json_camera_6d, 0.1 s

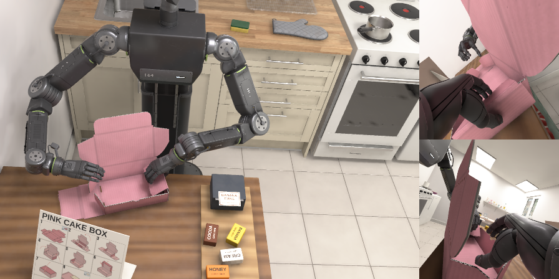R -399 119 1532, 60 41 69, 79 -17 -58, 48, tips 13 9 105, 18 70 106, 4 70 105, -11 71 102, -23 72 92. L -195 136 1615, -23 69 68, 93 -6 37, 44, tips 13 -11 105, 18 -68 105, 4 -67 105, -10 -68 102, -24 -70 91. Base. Camera 2148, 10 -69 -72
{"right": {"position": [-0.399, 0.119, 1.532], "rotation": [0.123, -0.895, 0.428, 0.794, -0.170, -0.584], "gripper": 0.048, "thumb": [0.013, 0.009, 0.105], "index": [0.018, 0.070, 0.106], "middle": [0.004, 0.070, 0.105], "ring": [-0.011, 0.071, 0.102], "little": [-0.023, 0.072, 0.092]}, "left": {"position": [-0.195, 0.136, 1.615], "rotation": [-0.298, -0.718, 0.628, 0.926, -0.059, 0.372], "gripper": 0.044, "thumb": [0.013, -0.011, 0.105], "index": [0.018, -0.068, 0.105], "middle": [0.004, -0.067, 0.105], "ring": [-0.010, -0.068, 0.102], "little": [-0.024, -0.070, 0.091]}, "base": [0.000, 0.000, 0.000]}

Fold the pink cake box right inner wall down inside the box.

{"right": {"position": [-0.411, 0.115, 1.536], "rotation": [0.027, -0.754, 0.656, 0.882, -0.291, -0.371], "gripper": 0.050, "thumb": [0.013, 0.008, 0.105], "index": [0.018, 0.071, 0.106], "middle": [0.004, 0.071, 0.105], "ring": [-0.011, 0.071, 0.102], "little": [-0.024, 0.073, 0.092]}, "left": {"position": [-0.196, 0.136, 1.616], "rotation": [-0.298, -0.720, 0.627, 0.927, -0.061, 0.369], "gripper": 0.029, "thumb": [0.013, -0.023, 0.103], "index": [0.018, -0.068, 0.105], "middle": [0.003, -0.058, 0.103], "ring": [-0.010, -0.068, 0.102], "little": [-0.023, -0.070, 0.091]}, "base": [0.000, 0.000, 0.000]}
